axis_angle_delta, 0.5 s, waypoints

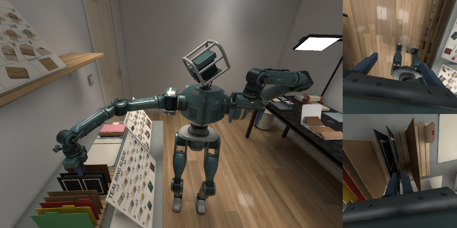R 505 -590 1025, -1 1 -100, -99 -17 0, 13. L 313 163 1270, 0 0 -100, 0 -100 0, 110. Base. Camera 961 -108 1649, -86 -9 -50, -12 99 2

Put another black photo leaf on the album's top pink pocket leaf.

right position: 0.0 0.0 -1.0; rotation: -0.55 -0.81 -0.20 0.2
left position: 0.0 0.0 0.0
base: 0.0 0.0 0.0
